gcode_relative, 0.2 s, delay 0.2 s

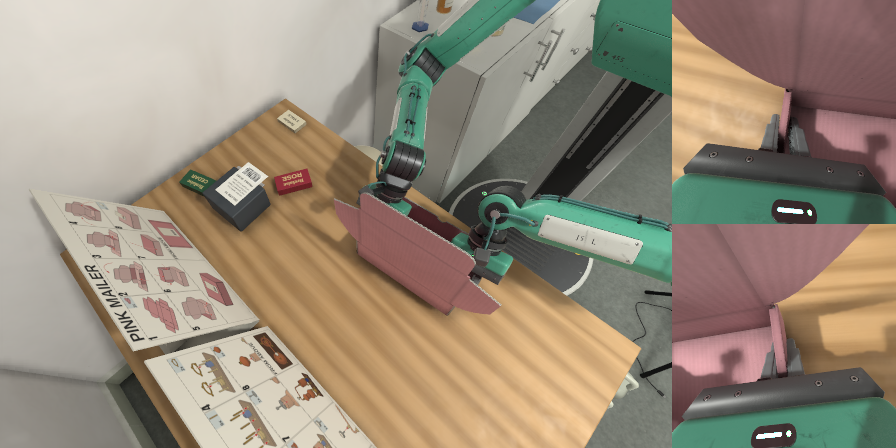R 646 -280 27, 54 3 -84, 7 -100 1, 9. L 632 -40 48, 54 17 -82, 6 -98 -16, 15. Base. Camera 952 -47 770, -33 -37 -87, -68 73 -6

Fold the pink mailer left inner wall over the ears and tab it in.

T1 G91 G1 X0.0 Y0.0 Z0.0 A0.0 B0.0 C0.0 S0.0
T2 G91 G1 X-0.4 Y-0.1 Z-6.8 A-3.5 B-0.5 C0.4 S7.7
